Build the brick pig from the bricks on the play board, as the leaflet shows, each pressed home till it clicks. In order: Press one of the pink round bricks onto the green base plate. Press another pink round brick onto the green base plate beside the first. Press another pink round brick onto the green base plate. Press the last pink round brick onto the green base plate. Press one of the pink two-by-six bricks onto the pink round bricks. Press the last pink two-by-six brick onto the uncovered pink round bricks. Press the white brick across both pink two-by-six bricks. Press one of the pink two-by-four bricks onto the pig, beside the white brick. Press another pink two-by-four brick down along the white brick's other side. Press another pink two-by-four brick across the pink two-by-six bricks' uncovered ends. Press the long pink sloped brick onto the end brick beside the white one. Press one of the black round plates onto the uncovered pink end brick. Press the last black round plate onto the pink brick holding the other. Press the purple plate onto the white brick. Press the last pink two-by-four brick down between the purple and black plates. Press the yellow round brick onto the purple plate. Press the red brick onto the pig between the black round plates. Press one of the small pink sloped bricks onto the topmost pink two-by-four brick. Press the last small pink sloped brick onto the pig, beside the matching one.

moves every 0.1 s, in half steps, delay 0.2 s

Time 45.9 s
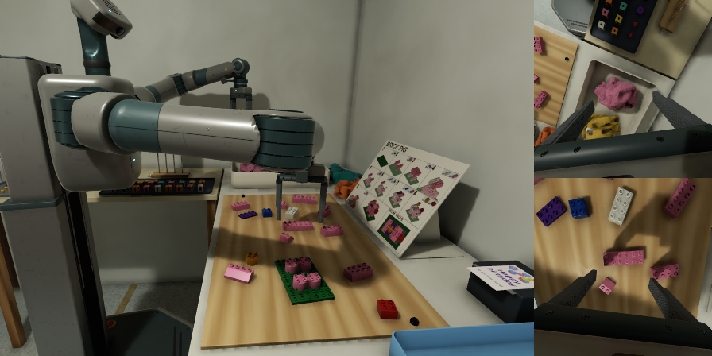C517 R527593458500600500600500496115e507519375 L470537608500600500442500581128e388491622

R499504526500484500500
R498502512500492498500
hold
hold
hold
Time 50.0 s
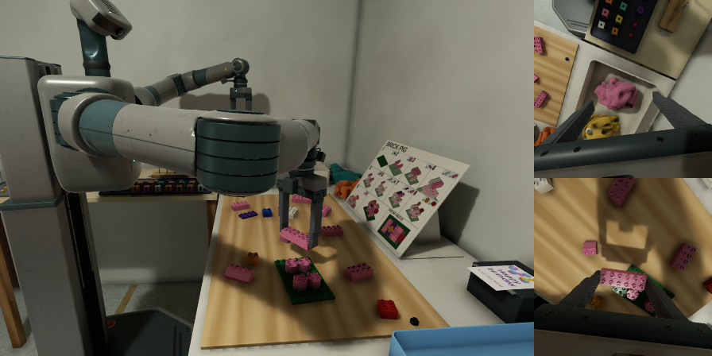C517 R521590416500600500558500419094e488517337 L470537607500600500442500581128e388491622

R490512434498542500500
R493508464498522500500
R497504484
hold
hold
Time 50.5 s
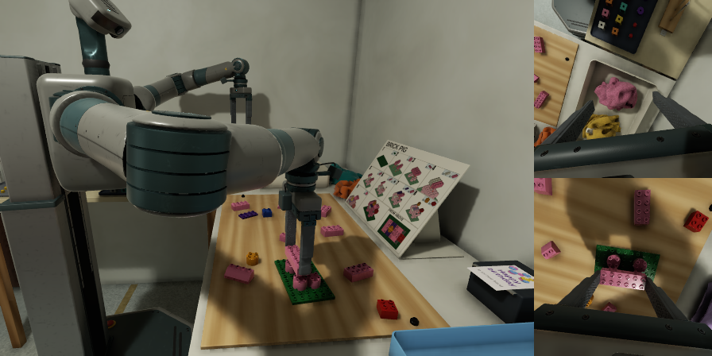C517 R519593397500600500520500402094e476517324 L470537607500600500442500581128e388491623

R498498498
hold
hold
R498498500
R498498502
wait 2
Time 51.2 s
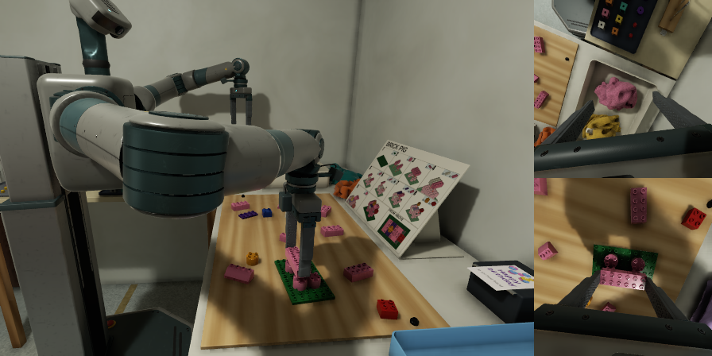C517 R519593396500600500519500402094e475517324 L470537607500600500442500581128e388491623

hold
R498504498
R498510496500496500500
R498514494
R498516494
R498512498
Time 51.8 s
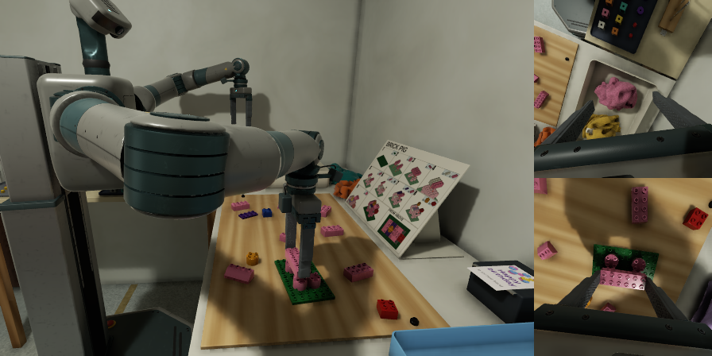C517 R519594396499600500521500402094e475518324 L470537607500600500442500581128e388491623

R496506502
R494502504
R492502502
R492500498
R496498492
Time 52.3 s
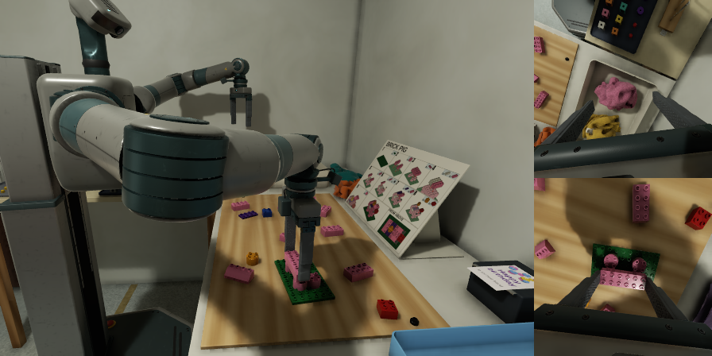C517 R518595396500600500521500402094e475518324 L470537607500600500442500581128e388491622

R498498494
R500502500
R500522502
R500540502
R498544500
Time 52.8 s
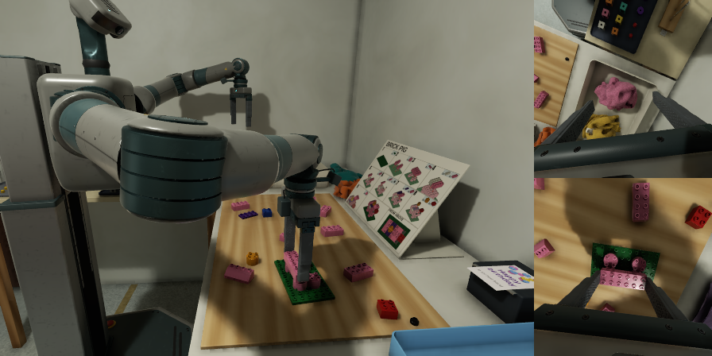C517 R518596396499600499521500402094e475519324 L470537607500600500442500581128e388491622

R498536500502500500500
R498520500
R498508500
R498504500
hold
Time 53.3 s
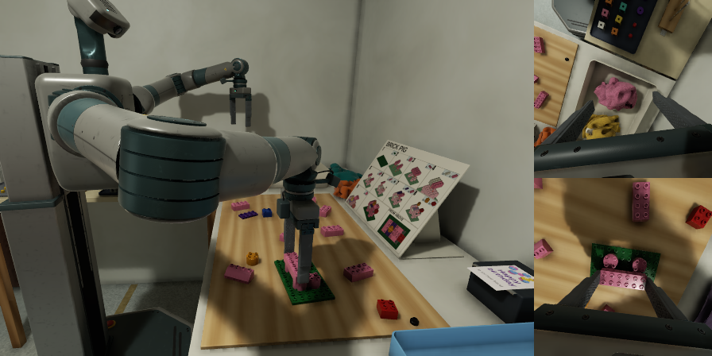C517 R518597396500600499521499402094e475519324 L470537608500600500442500581128e389491622

hold
hold
hold
hold
R498500500502500500510
R498498500
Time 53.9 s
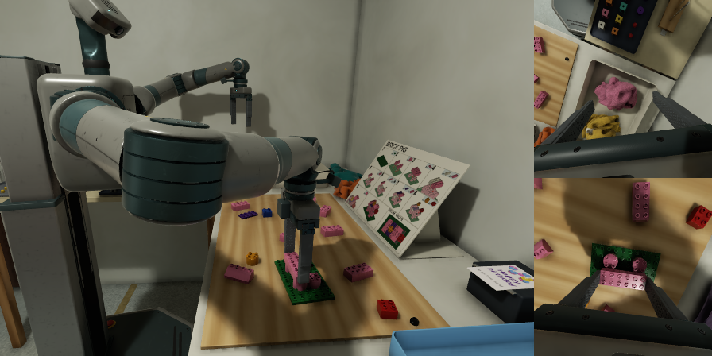C517 R518597396500600499521499402094e475519324 L470537607500600500442500581128e388491622

hold
R498492500
R498472500
R498450504500498500500
R501442520500494500500
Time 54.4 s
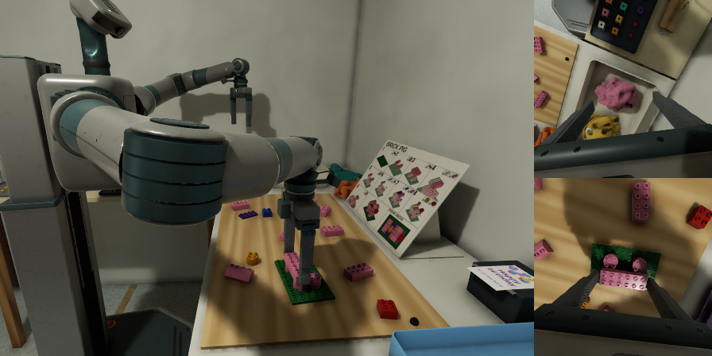C517 R518596396500600500521500402104e475519323 L470537607500600500442500581128e388491623

R505448542500488500500e535480533
R513462578500480500500e558484556
R520474607500472500510e579488583
R522484635500466500500e592496607
R525492649500462500500e594498621
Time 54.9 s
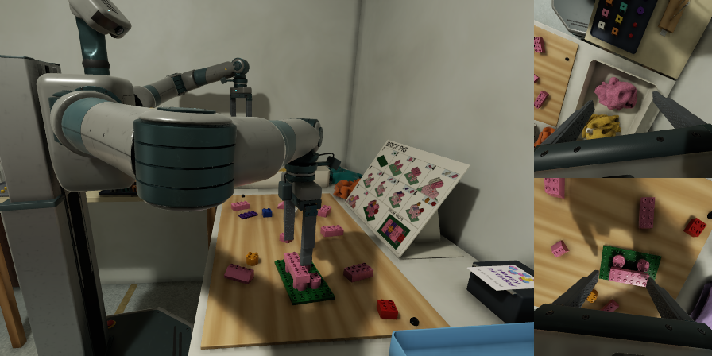C517 R520587404500600500528500404105e482515331 L470537607500600500442500581128e388491622

R525496657500460500500e593498637
R525502659500460500500
R525504661502460500500
R525508659502460498500
R525510659502458498500
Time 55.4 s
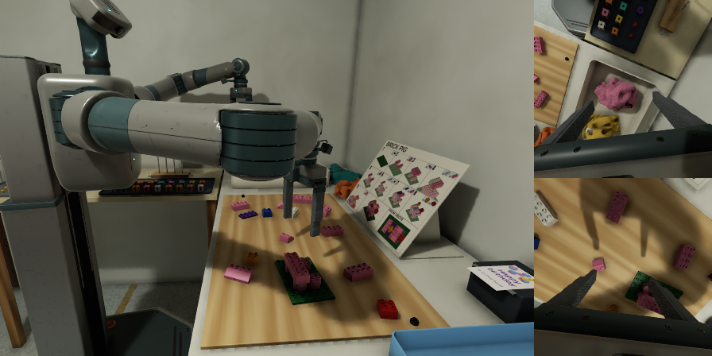C517 R525586435499600499553500415114e501515358 L470537607500600500442500581128e388491623

R525510659502458498500
R525512659502458498500
R525512659502460498500
R525514659502460498500
R525514659502460500500
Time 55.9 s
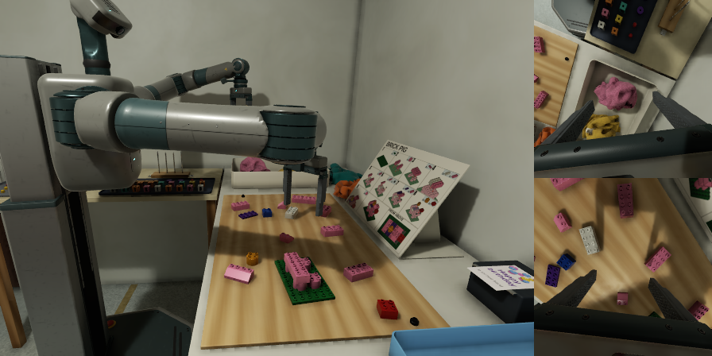C517 R531588469499600499576500435114e510518390 L470537608500600500442500581128e388491623

R527514657502458500500
R527512655502460498500
R525512645502462498500
R522512631502466498500
R518512607502472498500
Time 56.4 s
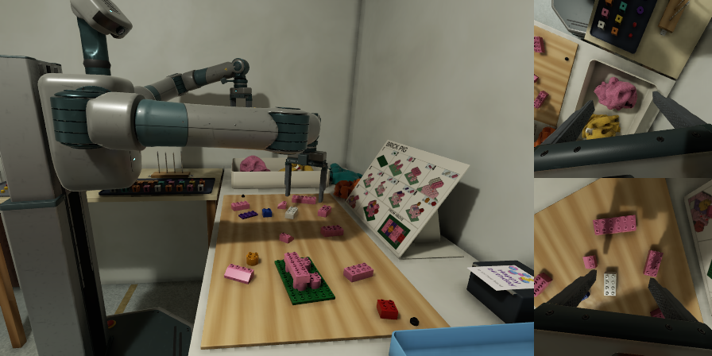C517 R537591503499600499592501460114e508520426 L470537608500600500442500581128e388491623

R515510586502478496500
R510508558502484496500
R507506536502490498500
hold
R502500506
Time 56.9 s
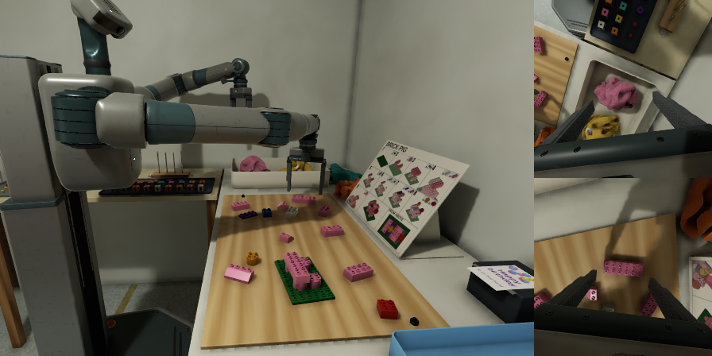C517 R540594523499600500597500477114e501521447 L470537608500600500442500581128e388490622

hold
hold
hold
R496516498
R494534498500498500500
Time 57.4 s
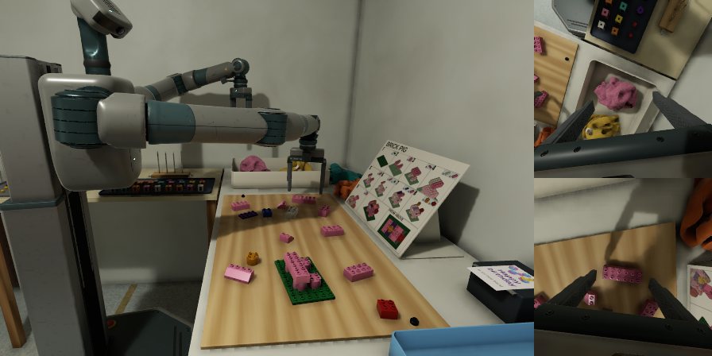C517 R541594525500600500598500478114e501521449 L470537608500600500442500581128e388490622

R494548498
R496544498
R498530496
R498516496500500498468
hold
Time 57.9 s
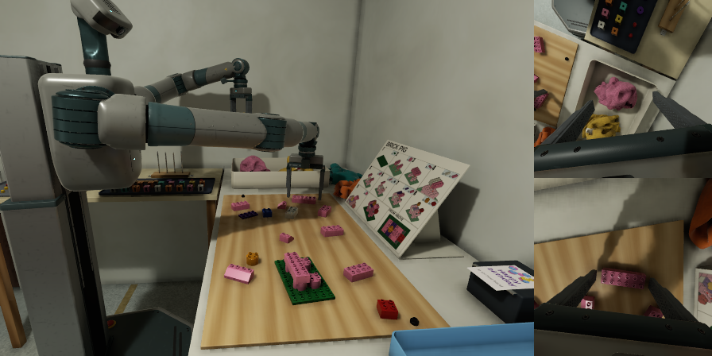C517 R540602525499600500598501479114e500526450 L470537608500600500442500581128e388490622

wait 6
R498498496
hold
hold
R500480496
R498462492
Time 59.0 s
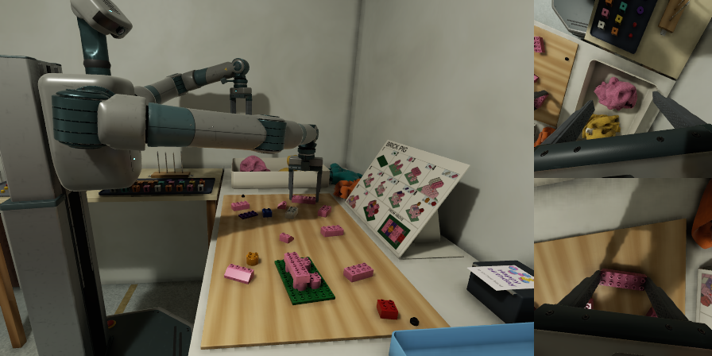C517 R540603525500600500598500479094e500526450 L470537608500600500442500581128e388490623

R497442476500492500500
R492436454500482500500
R489442420500466502500
R486450390500452502500
R484462364500440502500
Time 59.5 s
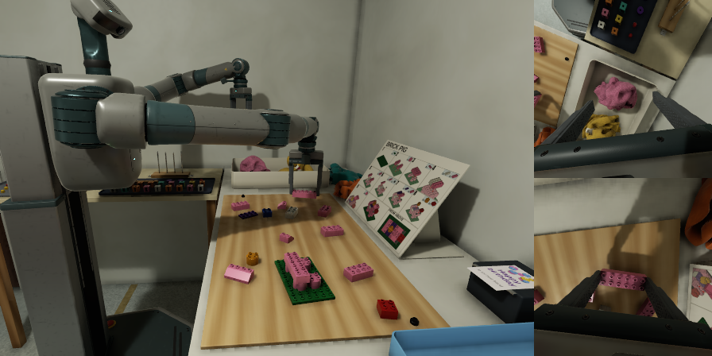C517 R539593519501600500599499488094e504520441 L470537608500600500442501581128e388490622

R481468349500432502500
R479474341500430502500
R479480337500428502500
R479486337498428502500
R479490337498428502500
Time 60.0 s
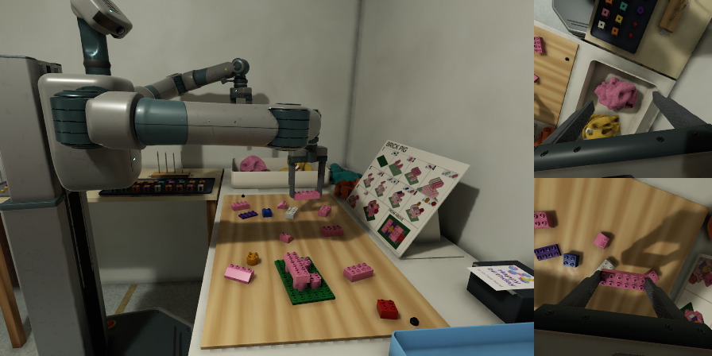C517 R536587489501600501594499533094e511517407 L470537607500600500442500581128e388491623

R479492337498428502500e483490352
R481494337498428502500
R481496337498428502500
R481496339498428502500
R481498339498428502500
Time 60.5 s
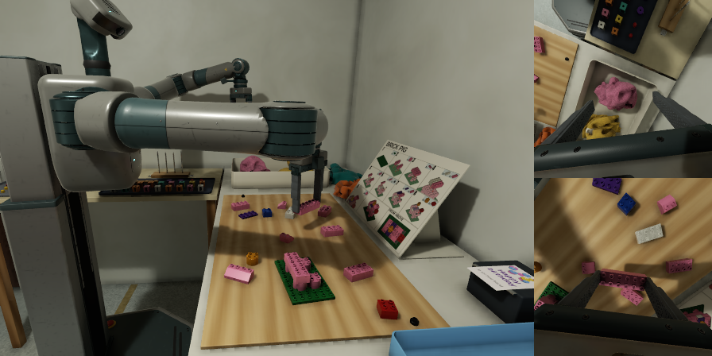C517 R533585459501600500569499572094e508515380 L470537608500600500442500581128e388491622

R481498339500428502500
R481500339500428502500
R481502341500428502500e426496376
R481502351498432500500
R482504365498440500500
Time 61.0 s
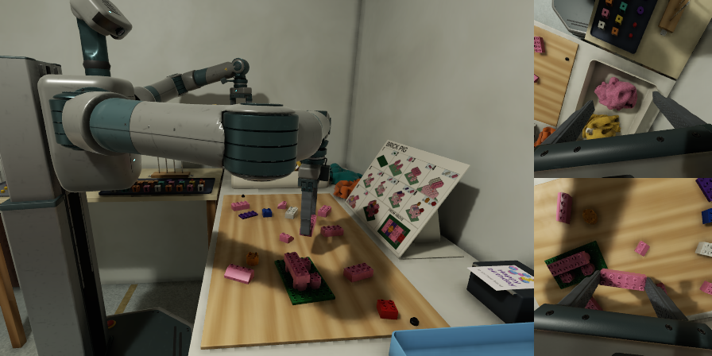C517 R529585423500600501519499598094e493515345 L470537607500600500442500581128e388491622

R484508388498450500500
R489510410498460500500
R492510438500472500500
R495508460500482500500
R495506478
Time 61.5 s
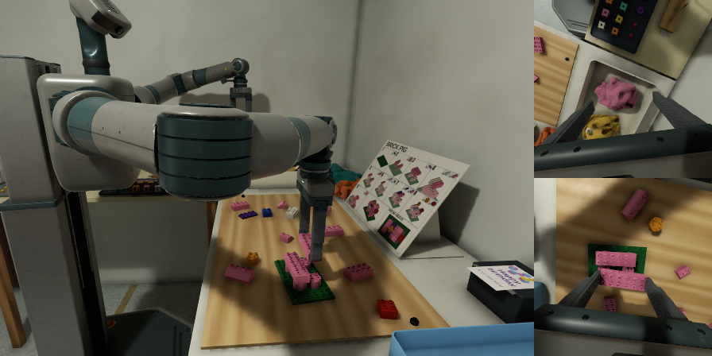C517 R526587400500600500484500599094e480515328 L470537607500600500442500581128e388491623

hold
hold
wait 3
R498498502
hold
hold
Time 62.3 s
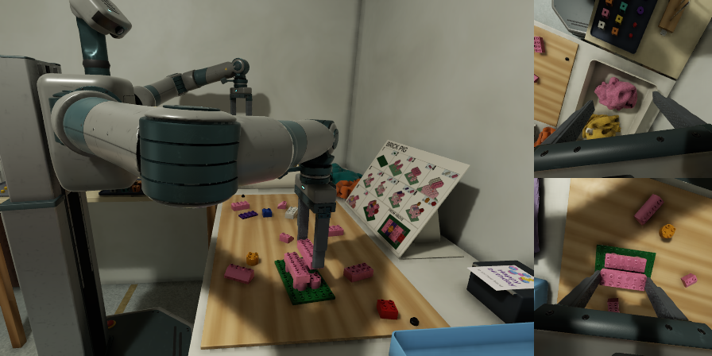C517 R526588397500600500480500598094e479516327 L470537607500600500442500581128e388491623

hold
hold
R500510500500498500500
R502522500
R502538498
R502546496
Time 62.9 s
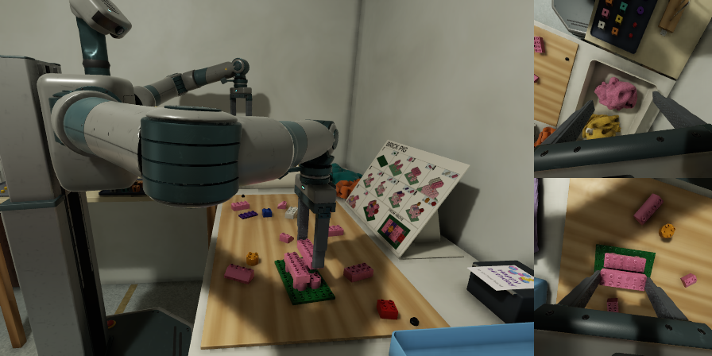C517 R526590398500600500479500598094e479516327 L470537607500600500442500581128e388491623

R500536498
R496520502
R494504504
R492502504
R494500498
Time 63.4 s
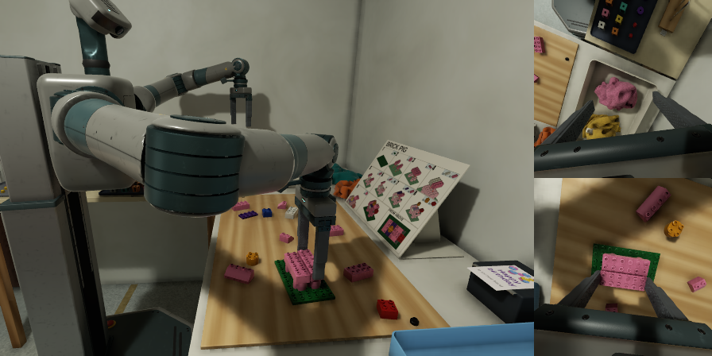C517 R526595398500600500479500598094e479519327 L470537607500600500442500581128e388491622

R496498494
R498498496
R500502498
R500522500
R500540500
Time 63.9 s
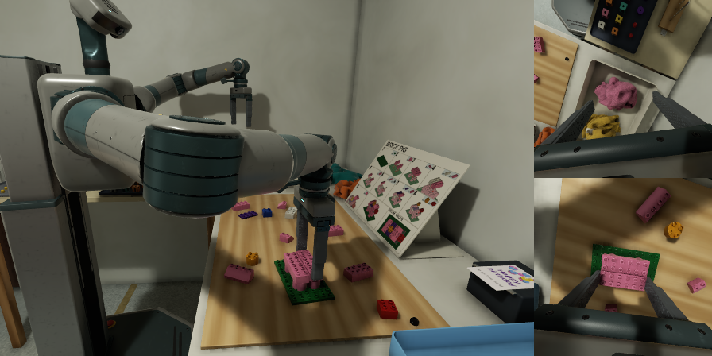C517 R526596398500600500479500598094e479519327 L470537607500600500442500581128e388491623

R500544500
R500536500
R500522500e504502504
R498508500
R498504500
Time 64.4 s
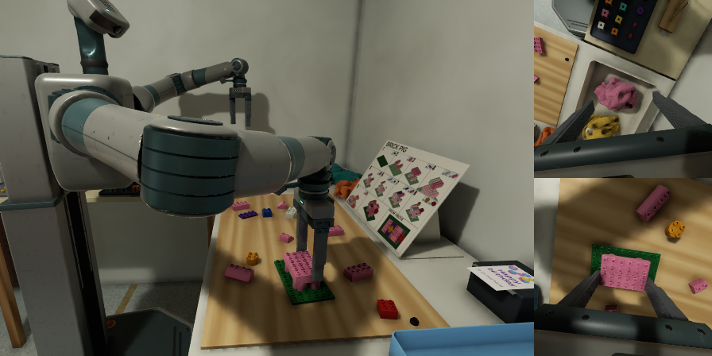C517 R526597398501600500479500598094e479519327 L469537608500600500442501581128e389491622

hold
hold
R498504500
hold
hold
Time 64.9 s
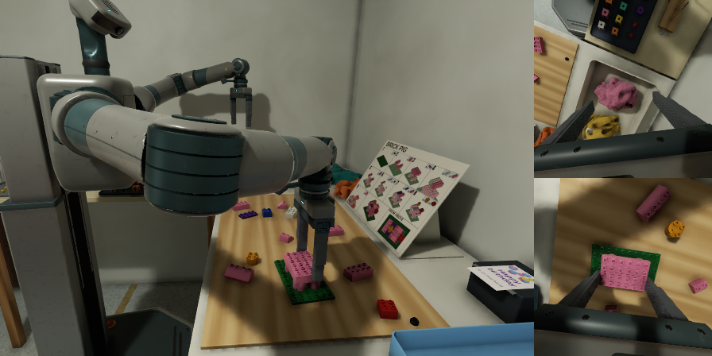C517 R526597398500600500479500598094e479519327 L470537607500600500442500581128e388491622

R498500500500500500510
R498498500
hold
R498492500
R498470500
R498448502
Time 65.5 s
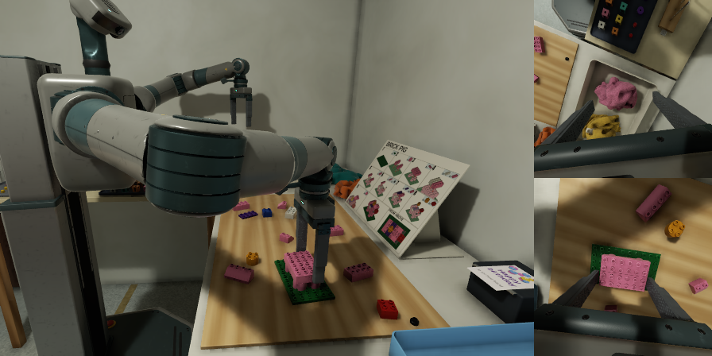C517 R526597398500600500479500598104e479519327 L470537607500600500442500581128e388491623

R499440520502504500500
R497450544500508500500
R497466582500514500500
R496480614500520500478e571490582
R495490644500524500500
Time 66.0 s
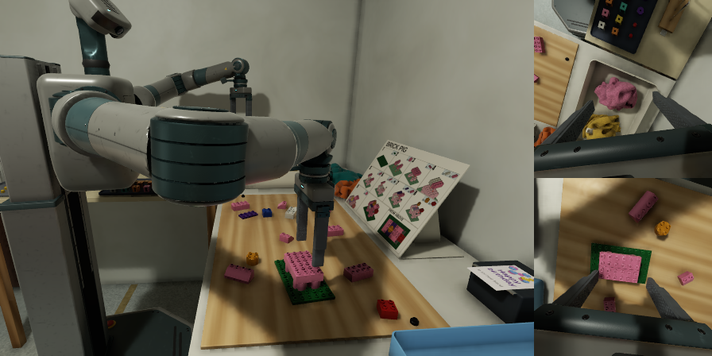C517 R526587404500600500483500599104e483516331 L470537607500600500442500581128e388491623

R495496658500528500500
R493502666500530500500
R494508668502530500500
R494512670502530500500e569512652
R496514670502530500500e559510654
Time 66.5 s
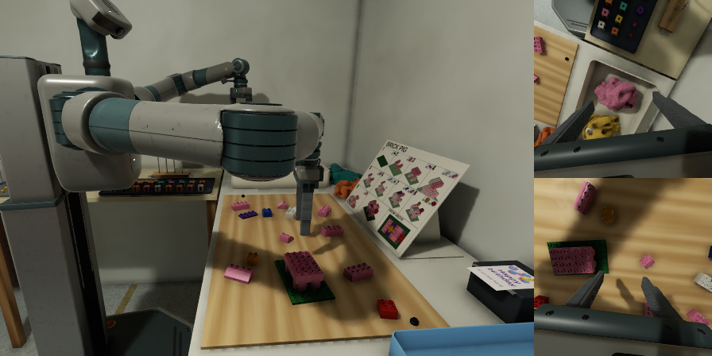C517 R525587436500600499503501600082e500516355 L470537607500600500442500581128e388491622

R494516670502530500500e549512658
R493518666502528498500e539512661
R493518656502526498500 Le508498498
R495516640502524498500
R496512616502520498500
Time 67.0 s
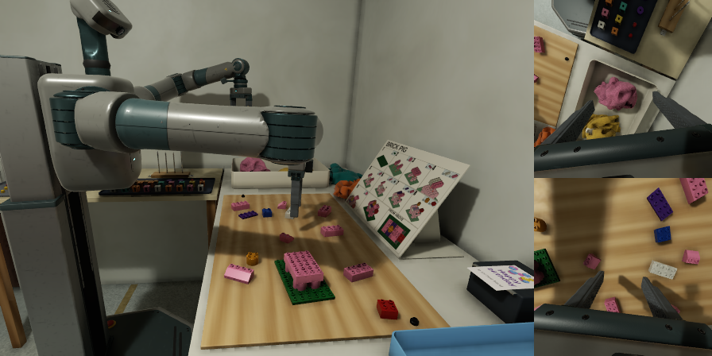C517 R525591471500600499523501597082e510518388 L470537608500600500442500581128e388491622

R495516592502516500500
R496514564502512500500
R497510540
R499504520502504498500
hold
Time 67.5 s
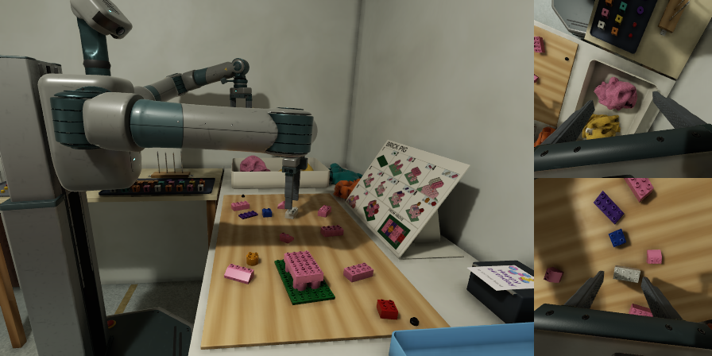C517 R524594490499600500535501594082e511520406 L470537608500600500442500581128e388490622

hold
R500500498500500500500
hold
hold
hold
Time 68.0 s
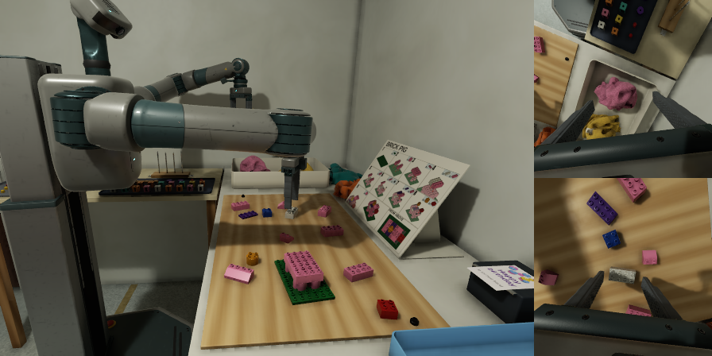C517 R524594492500600500535500594082e511520407 L470537608500600500442500581128e388490622

hold
hold
R498496496
hold
R500496496
R500498496
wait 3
R500516496
R500534494
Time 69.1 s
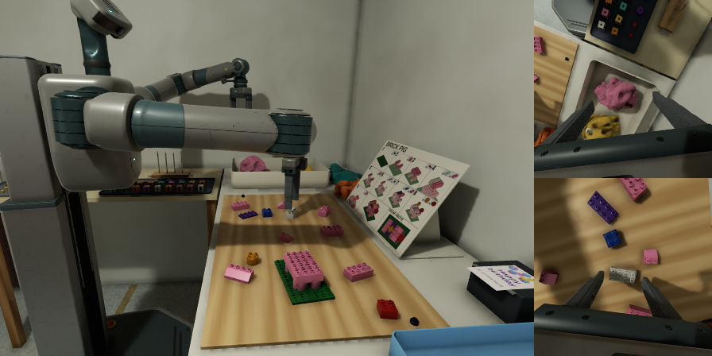C517 R524594491500600500535500594082e511520407 L470537608500600500442500581128e388490622

R500548494
R500546496
R498532498
R498514498500500498468
hold
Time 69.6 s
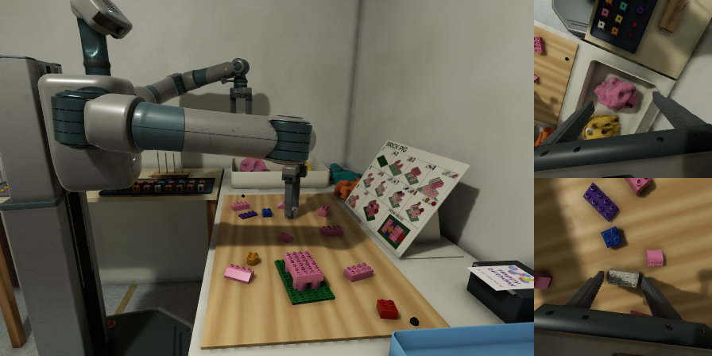C517 R525602491500600500535500594082e510524407 L470537608500600500442500581128e388490622

hold
hold
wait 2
R500486498
R500472494500502500500
R499458478500508500500
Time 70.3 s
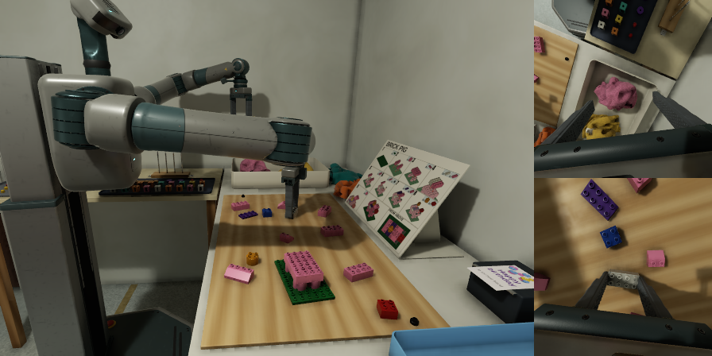C517 R524602491500600500535500594062e510524407 L470537608500600500442500581128e388490622

R496454454500514500500
R495452418500524500500
R494454386500534502500
R493454360500544502500
R495456344500550502500
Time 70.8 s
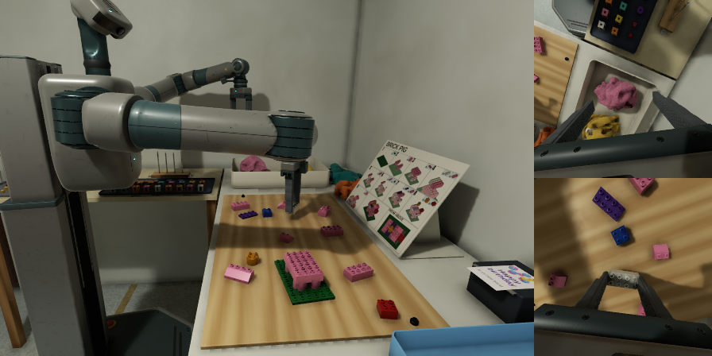C517 R524594480501600500546500589062e511519396 L470537608500600500442501581128e388490622

R495460338500552500500
R493466334500552502500
R491474334500552502500
R493482334498552502500
R493490334498552500500
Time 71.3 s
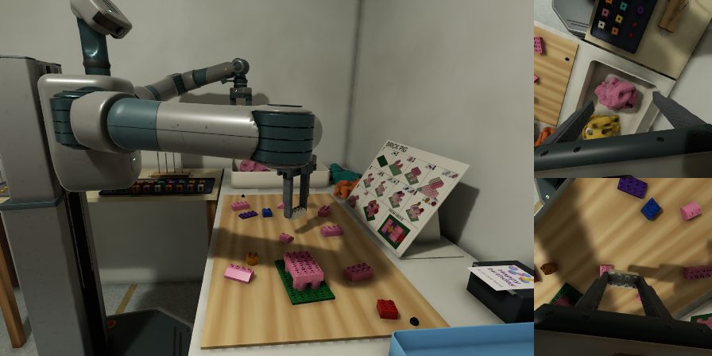C517 R523586447500600501575499566062e503516364 L470537608500600500442501581128e388490622

R493496336498552500500e424492368
R493502346498548500500
R493504360500544500500
R494508386500536500500
R495510408500530500500
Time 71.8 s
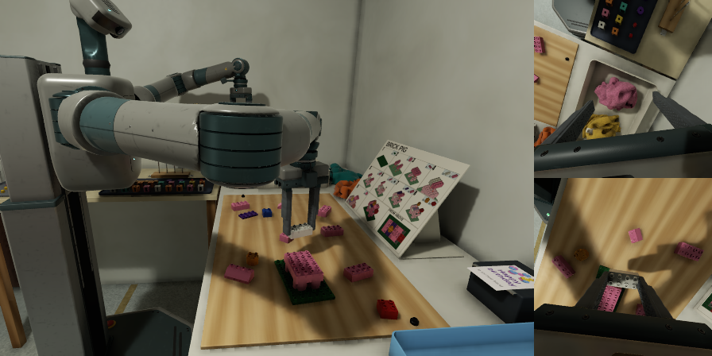C517 R522585414500600500594500535062e488515336 L470537607500600500442500581128e388490622

R496510436498520500500
R497510458498512500500
R497506478498506500500
hold
hold
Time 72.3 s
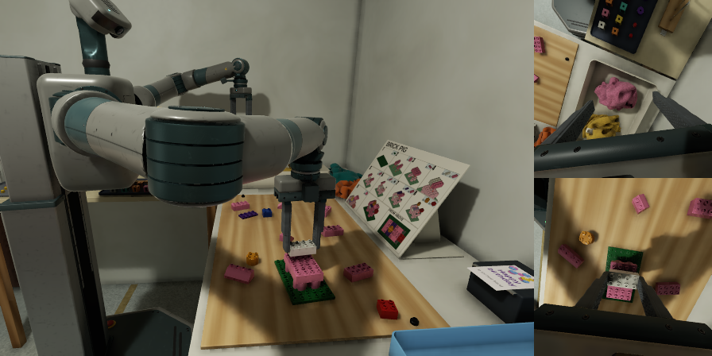C517 R522588401500600500598500521062e479516327 L470537607500600500442500581128e388490622

hold
hold
hold
hold
R500498502
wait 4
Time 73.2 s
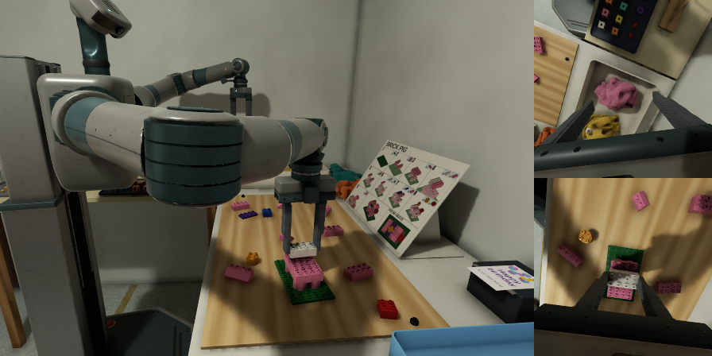C517 R522588401500600500598500521062e479516327 L470537607500600500442500581128e388490622

R496504500
R496510502
R496516502
R500518502
R500512500
R496506498
R494504494
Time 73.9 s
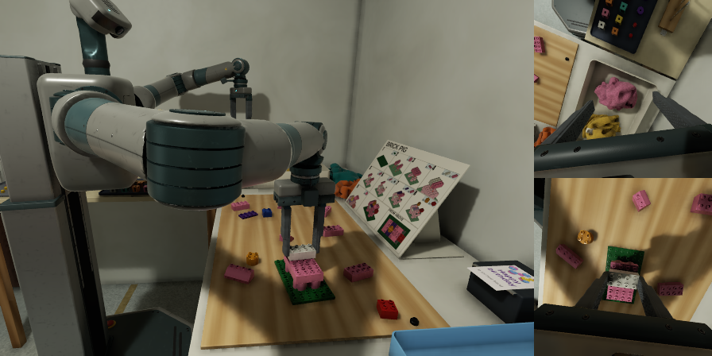C517 R522590401500600499598500521062e480517328 L470537607500600500442500581128e388490622

R494502492
R498500492
R504498496
R502498500
R498504502
